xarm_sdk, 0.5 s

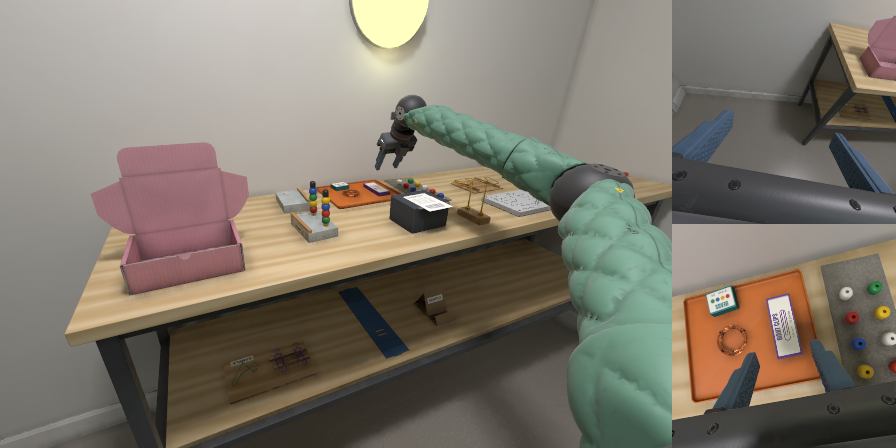R 936 -772 114, 50 -9 -86, -16 -99 0, 59. L 461 508 235, 77 -26 -58, -32 -95 -1, 110. Base. Head -33 24. Camera 135 -51 388, 76 -49 -42, -54 -84 0
right.set_servo_cartesian([935.8, -772.3, 114.0, 179.8, -30.7, -9.3])
right.set_gripper_position(456)
left.set_servo_cartesian([460.6, 508.4, 235.3, -179.4, -54.5, -19.3])
left.set_gripper_position(850)
base.move(0.0, 0.0, 0.0)
head.move(-32.9, 24.5)

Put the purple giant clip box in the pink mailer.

right.set_servo_cartesian([971.7, -777.3, 56.4, 179.9, -30.7, -9.3])
left.set_servo_cartesian([461.0, 508.4, 235.1, -179.4, -54.5, -19.3])
